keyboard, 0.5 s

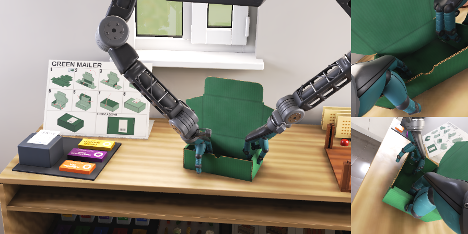R 278 816 1588, 4 100 -2, -88 5 47, 3, tips 15 40 123, 22 57 124, 6 59 123, -10 42 57. L 102 847 1618, 9 99 -8, -39 -3 -92, 73, tips 14 -2 124, 24 -91 126, 6 -91 125, -10 -40 66. Base. Camera 867, 0 38 92, 100 -1 0

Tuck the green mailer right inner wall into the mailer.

R> d1 r3 s2 i3 j6 x3 index 0 1 1 middle 0 -2 -1 L> z7 middle 1 0 0
